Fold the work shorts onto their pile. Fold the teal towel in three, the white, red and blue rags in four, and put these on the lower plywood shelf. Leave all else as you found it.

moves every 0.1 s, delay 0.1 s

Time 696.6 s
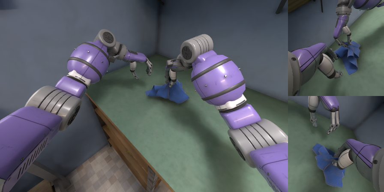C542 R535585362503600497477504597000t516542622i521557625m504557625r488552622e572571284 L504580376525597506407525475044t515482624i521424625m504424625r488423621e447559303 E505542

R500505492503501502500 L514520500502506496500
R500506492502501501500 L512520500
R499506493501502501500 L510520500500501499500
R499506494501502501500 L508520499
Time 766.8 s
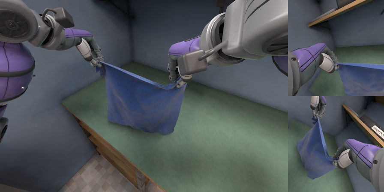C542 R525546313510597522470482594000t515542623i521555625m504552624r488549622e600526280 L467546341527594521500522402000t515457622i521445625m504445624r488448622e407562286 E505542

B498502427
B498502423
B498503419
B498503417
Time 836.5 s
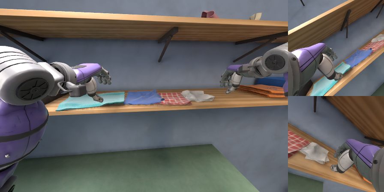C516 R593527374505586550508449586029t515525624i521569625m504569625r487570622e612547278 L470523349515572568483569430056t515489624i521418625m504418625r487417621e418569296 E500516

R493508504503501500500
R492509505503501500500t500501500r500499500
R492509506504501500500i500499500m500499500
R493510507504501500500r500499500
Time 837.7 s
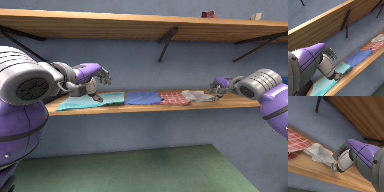C516 R588538384508578562510437577026t515526625i521568625m504568625r487568622e610557279 L470523349515572568483569430056t515489624i521418625m504418625r487417621e418568296 E500516

R500503505
hold
hold
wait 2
R500500502502500499500
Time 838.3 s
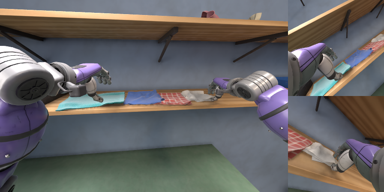C516 R588539386508578562510437577026t515526625i521568625m504568625r487568622e610557279 L470523349515572568483569430056t515489624i521418625m504418625r487417621e418569296 E500516

R500501504504500499500
R500501506
R501501507t500501500i500498500m500498500r500498500
R501501507t500505499m500499500
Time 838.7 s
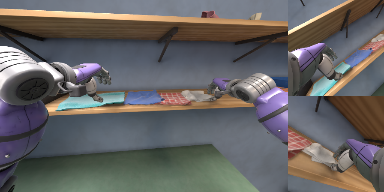C516 R588539388508575565509434575026t515526625i521568625m504567625r487568622e609558280 L470523349515572568483569430056t515489624i521418625m504418625r487417621e418569296 E500516

R500501506t500502500m500499500r500498500
R500501504t500502500i500499500r500495500
R500500503t500507498i500496499m500498499r500495500
Rt500501500i500499500m500500501r500498500
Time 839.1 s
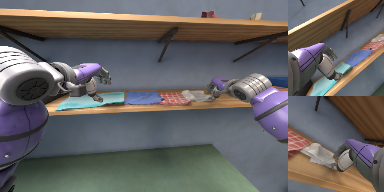C516 R588540390508576565509434575022t515529624i521566625m504566625r487564622e608558281 L470523349515572568483569430056t515489624i521418625m504418625r487417621e418569296 E500516

Rt500506498i500496499m500498499r500498500
Rt500497501i500500501m500499501r500502500
Ri500501500m500499500r500498500
Rt500503500i500499500m500499500
Rt500499500i500499500m500499500r500499500
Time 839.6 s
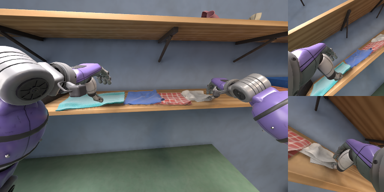C516 R588539390508575565509434575018t515531624i521564625m504565625r487562622e608558281 L470523349515572568483569430056t515489624i521418625m504418625r487417621e418569296 E500516

Rt500505498i500496499m500498499r500498500
Rt500498500i500499500m500499500r500502500
Rt500503500i500499500r500498500
Rt501508498i500496499m500498499
Rt501516495i500492497m500496498
Rt499496502i500501501m500500501r501500500
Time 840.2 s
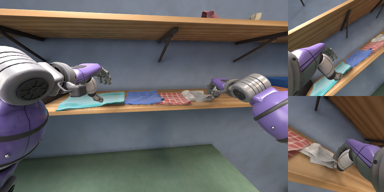C516 R588539390508575565509434575010t516536623i521560625m504563625r487560622e608558281 L470523349515572568483569430056t515489624i521418625m504418625r487417621e418569296 E500516

R500501500t499496502i500502501m500501501r500499500
Rt500503499i500497499m500499500r500498500
Rt502515494i499491497m500495498r500497500
Rt500498501i500500501m500498500r500500499
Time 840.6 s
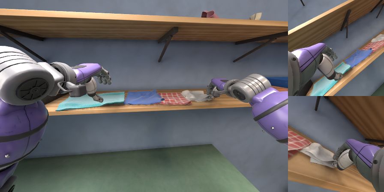C516 R588540390508575565509434575003t516541622i521557624m504561624r487558622e608558281 L470523349515572568483569430056t515489624i521418625m504418625r487417621e418569296 E500516

Ri500504501m500502501r500499500
R500500499t500502500i500499500m500501501
Rt501513496i500493498m500497499r500498500
Rt502515494i500492497m500495498
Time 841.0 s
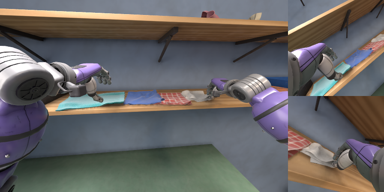C516 R588540390508575565509434575003t515540623i521557624m504560625r488557622e608558281 L470523349515572568483569430056t515489624i521418625m504418625r487417621e418569296 E500516

Rt500494502i500503501m500501501r500502500
Rt500500501i500499500m500501501r500499500
Rt501506498i499495499m500499500
Rt501513495i499492497m500496498
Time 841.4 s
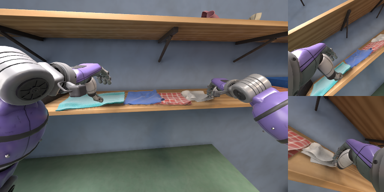C516 R588540390508575565509434575002t515541623i521558625m504559625r488557621e608558281 L470523349515572568483569430056t515489624i521418625m504418625r487417621e418569296 E500516

Rt501513494i499492497r500498500
R500501499
Rm500498500
hold
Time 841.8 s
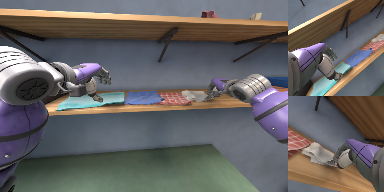C516 R588540390508575565509434575000t515544622i520557624m504556623r488554621e608558281 L470523349515572568483569430056t515489624i521418625m504418625r487417621e418569296 E500516

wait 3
Ri500491497
hold
hold
Rt502512495
R501500500
R503499501500497500500
R505499501500495500500
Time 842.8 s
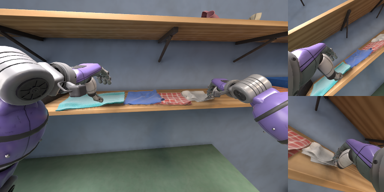C516 R588540390508576565509434575000t515544622i521556625m504555624r488554621e608558281 L470523349515572568483569430056t515489624i521418625m504418625r487417621e418569296 E500516

R506499501500494500500
R506499501500493500500
R507499501500492501500e506493494
R506500502500492501500
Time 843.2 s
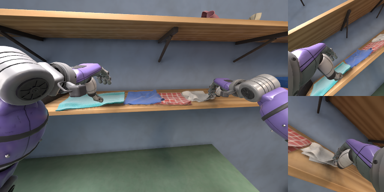C516 R591540390500576565500435576000t515544622i521556625m504555624r488554621e610556278 L470523349515572568483569430056t515489624i521418625m504418625r487417621e418569296 E500516

R506500502500491500500
R505502503500491500500
R505499504500492500500
R504499504500493500500
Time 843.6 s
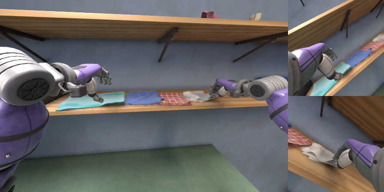C516 R593540392492576565491435575000t515544622i521556625m504555624r488554621e611555278 L470524350515572568483569430056t515489624i521418625m504418625r487417621e418569296 E500516

R503499503501494500500
R502500502500496500500
R501500501500498500500
hold
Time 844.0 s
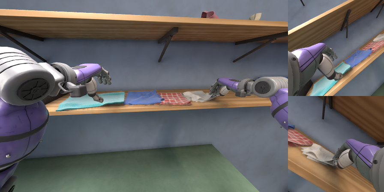C516 R594539393488576564486434574000t515544622i521556625m504555624r488554621e611554279 L470523350515572568483569430056t515489624i521418625m504418625r487417621e418569296 E500516

hold
hold
L509500501500501500500t500499500r500501500
L518500503500503500500i500501500m500501500
L523500504499503500500
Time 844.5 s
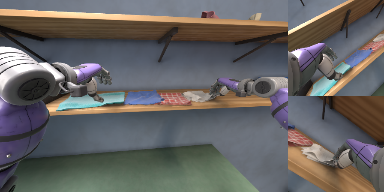C516 R594539393488575565486434574000t515544622i521556625m504555624r488554621e611554279 L473523350516572568482569430056t515489624i521418625m504418625r487417622e420568297 E500516

L523500504499503500500t500499500
L523499504500503500500
L524499505500503500500t500499500r500501500
L526500505500503500500i500501500m500501500
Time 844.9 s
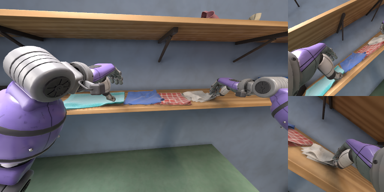C516 R594540393488575565486434574000t515544622i521556625m504555624r488554621e610554279 L481523351518573566480569430054t515488624i521419625m504419625r487418622e425567300 E500516

L526500505500503500500m501500500r500501500
L527500506499504500500i500501500m500501500
L528500506499504500500r500501500
L530499507500504499500t500495500i500503500m500502500
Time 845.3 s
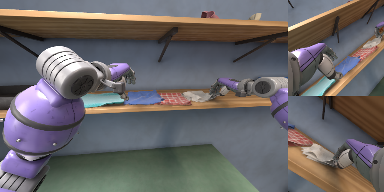C516 R594540393488575565486434574000t515544622i521556625m504555624r488554621e610554279 L492523353521573565476568431053t515487624i521419625m504419625r487419622e432566303 E500516

L531500507500504499500t500498500i500502500r500502500e517495507
L532500508500504500500t500494500i500503500m500502500
L533499509500505500500t500500501i500501500
L535499509500505500500t500501500e514487505
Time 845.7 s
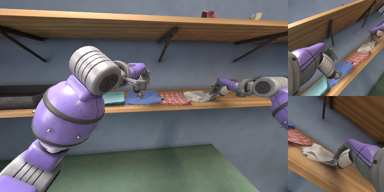C516 R594539392488575565486434574000t515544622i521556625m504555624r488554621e611554278 L508523356526574562472568432046t515483624i521422625m504421625r487421622e443563306 E500516

L536500509499505500500t500502500i500499500e506480505
L535500509500505500500e504476504
L535501510500505500500e506478504
L536501511500505499500e514484504
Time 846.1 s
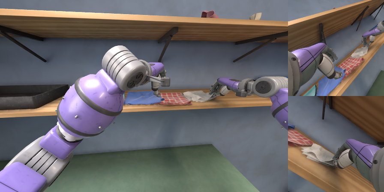C516 R594539392488575565486434574000t515544622i521556625m504555624r488554621e611554279 L521523360529574560467567433048t515485624i521422625m504422625r487421622e445556308 E500516

L536502512500504499500e522492503
L536502512500504500500
L536502512500505500500
L534504513500505499500
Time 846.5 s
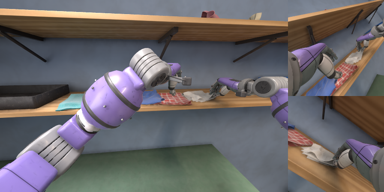C516 R594539392488575565486434574000t515544622i521556625m504555624r488554621e611554279 L537523364533574558463567435048t515485624i521422625m504422625r487421622e453550309 E500516

L533503513501504499500
L532503513501504500500e518486500
L530503512501504500500e511478500
L527503512500504499500e510476499
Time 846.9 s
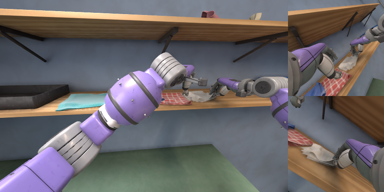C516 R594539392488575565486434574000t515544622i521556625m504555624r488554621e611554279 L552525370537574556459567438048t515485624i521422625m504422625r487421622e464547309 E500516

L526503512500504499500e513477497
L523504512500503500500e515481496
R500501500 L522505512500503500500e517484495
L520507512e518487495
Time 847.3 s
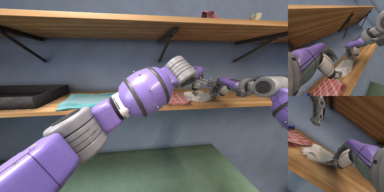C516 R594539392488575565486434574000t515544622i521556625m504555624r488554621e611554279 L564527375540574554456567440048t515485624i521422625m504422625r487421622e469537308 E500516

L519508512501502499500e518489494
L518510512500502499500e520491493
L517510512500502500500e523493491
L516512512500502500500e526495490
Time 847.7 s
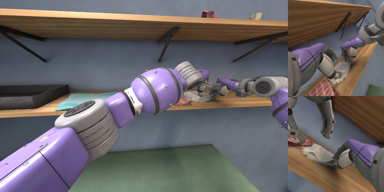C516 R594539392488575565486434574000t515544622i521556625m504555624r488554621e611554279 L573531380542574552454567442048t515485624i521422625m504422625r487421622e481531304 E500516

L515511511500502500500e527497489
L508506507e517498492
L503503503
L500499501501500500500
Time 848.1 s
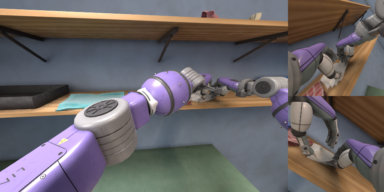C516 R594540392488575565486434574000t515544622i521556625m504555624r488554621e610554278 L578535384543574551452567443048t515485624i521422625m504422625r487421622e488530300 E500516

hold
hold
hold
hold
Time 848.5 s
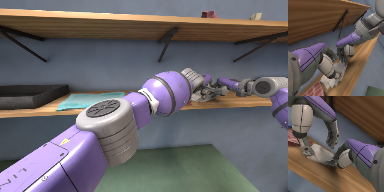C516 R594539392488575565486434574000t515544622i521556625m504555624r488554621e611554279 L578534384543574551452567444048t515485624i521422625m504422625r487421622e488531300 E500516

L498501501
L497503502
L497504503
L498504503
L498504503e499498500
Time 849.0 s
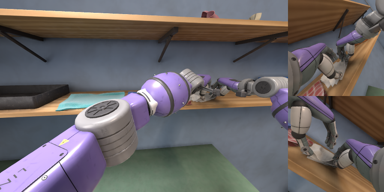C516 R594539392488575565486434574000t515544622i521556625m504555624r488554621e611554279 L577536385544574551452567444048t515485624i521422625m504422625r487421622e488531301 E500516

L499504502e499497500
L499502501
L500502500
hold
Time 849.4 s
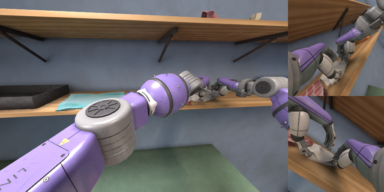C516 R594539392488575565486434574000t515544622i521556625m504555624r488554621e611554279 L577537386543574551452567443048t515485624i521422625m504422625r487421622e487531301 E500516

L500502500
hold
L500501500
L500501499
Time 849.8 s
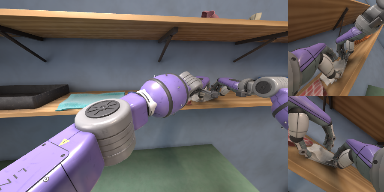C516 R594539392488575565486434574000t515544622i521556625m504555624r488554621e611554278 L577537386543574551452567444048t515485624i521422625m504422625r487421622e487531301 E500516

hold
L500502500
hold
hold
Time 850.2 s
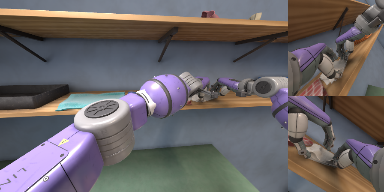C516 R594539392488575565486434574000t515544622i521556625m504555624r488554621e611554279 L577538385543574551452567443048t515485624i521422625m504422625r487421622e487531301 E500516

L500502500
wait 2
L500500500t500502500
Lt500503501
hold
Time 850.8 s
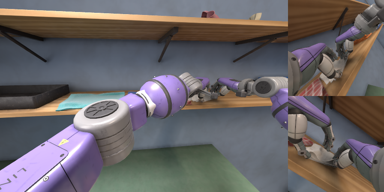C516 R594539392488575565486434574000t515544622i521556625m504555624r488554621e611554279 L577538385543574551452567443047t515483624i521422625m504422625r487421622e486531302 E500516

hold
Lt500503500
L501500501t500504500
L500500501
R499500501 L498501502t500504500
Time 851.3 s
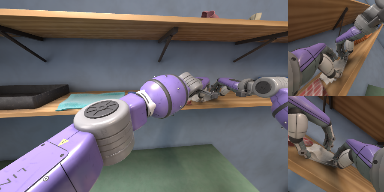C516 R594539392488575565486434574000t515544622i521556625m504555624r488554621e611554279 L577538385543574551452567443048t515484625i521422625m504422625r487421622e486531301 E500516

R498500501500501500500 L497501502
R498500502 L496501503
R498500502500501500500 L496501503t499504500
L496501503
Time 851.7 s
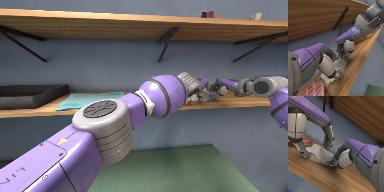C516 R593539393489575565487434574000t515544622i521556625m504555624r488554621e610554279 L576538386544574551452567443047t516484624i521422625m504422625r487421622e485531302 E500516

R498499501500501500500 L496501503t499505500
R498499501 L496501503t498505500
R497500502 L496501502
R498500502500501500500 L496501502
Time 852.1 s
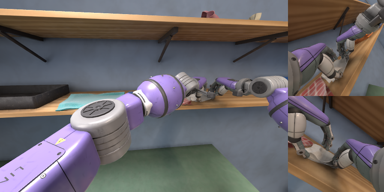C516 R592539393489575565488434574000t515544622i521556625m504555624r488554621e610554280 L574538387544574551452567443048t516484624i521422625m504422625r487421622e484531303 E500516

R498500502 L496501503
R498499501 L496501503
hold
Lt498505500
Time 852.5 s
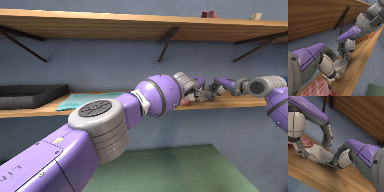C516 R591539394490575565489434575000t515544622i521556625m504555624r488554621e609554280 L573538388544574551452567443048t515485624i521422625m504422625r487421622e483532303 E500516

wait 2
R500500501 L498501503t498505500
L496501504
R499500501 L496502504
L496502503
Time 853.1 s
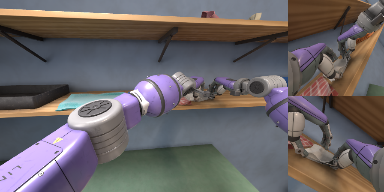C516 R591539394490575565489434574000t515544622i521556625m504555624r488554621e609554280 L572538388544574551452567443049t515485624i521422625m504422625r487421622e483532303 E500516

R500500502 L496501504t497504500
L496501504
L497501504
R499501501 L496501504
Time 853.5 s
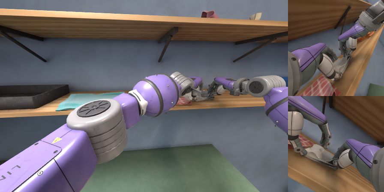C516 R591539394490575565489434575000t515544622i521556625m504555624r488554621e609554281 L571538390544574551452567443049t514485624i521422625m504422625r487421622e482532303 E500516

hold
L498499501t499503501
L500497500
L500494499
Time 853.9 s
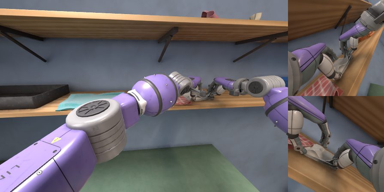C516 R591539395490575565489434575000t515544622i521556625m504555624r488554621e609554281 L570537390543574551452567443050t514487625i521422625m504422625r487421622e482531303 E500516

L499491496t500501500
L497488493t501498499
L494485489t502497499
R500500500 L491482486
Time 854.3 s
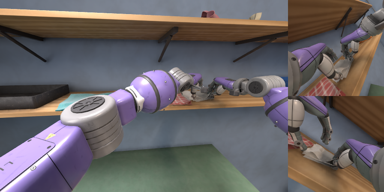C516 R591539394490575565489434574000t515544622i521556625m504555624r488554621e609554281 L569533388543574551452567444050t514487625i521422625m504422625r487421622e480530304 E500516

L487482482e470482503
L485485482e469480502
L488491488e479488501
Le493497500
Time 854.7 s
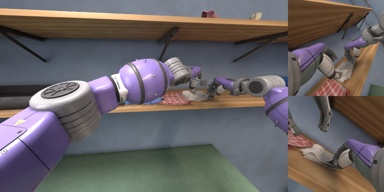C516 R591539394490575565489434574000t515544622i521556625m504555624r488554621e609554281 L564526381543574552452568444049t515485624i521422625m504422625r487421622e469523305 E500516

hold
hold
hold
hold
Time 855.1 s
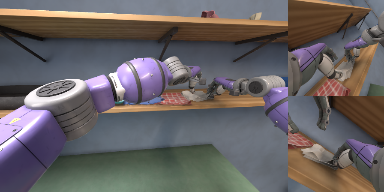C516 R591539394490575565489434575000t515544622i521556625m504555624r488554621e609554281 L563526381543574551452567444049t515485624i521422625m504422625r487421622e467522305 E500516

Rt501510496i500492497
R500501500t501502499i500497499m500501500r500503500
R500501501t500493502i500501500m500503501r500505500
Rt500489502i500504500m500505501r500507500
R500500502t500487502i500505501m500505501r500506500
